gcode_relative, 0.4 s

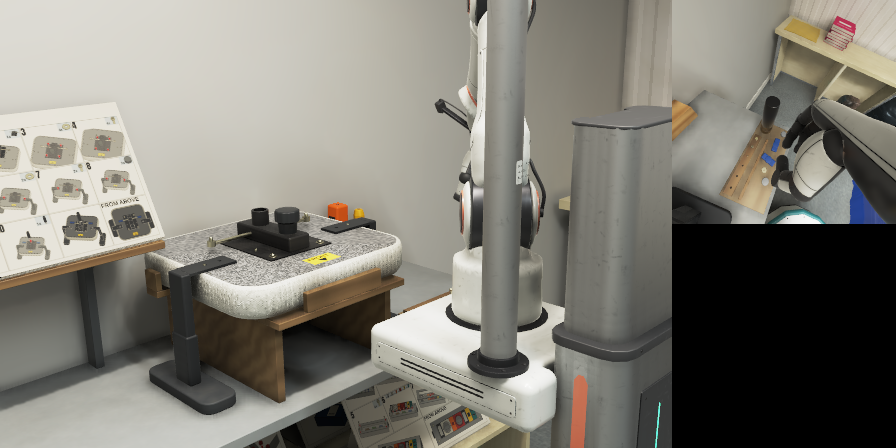R 437 -400 275, 26 22 -94, 0 -97 -23, 5, tips 25 48 155, 25 86 156, 9 62 105, -14 57 94, -30 56 85. Base. Camera -692 1026 748, 72 -64 -27, -67 -74 -3

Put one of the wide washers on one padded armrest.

G91 G1 X-3.9 Y-20.3 Z-2.8 A-2.2 B2.1 C16.1 S4.3
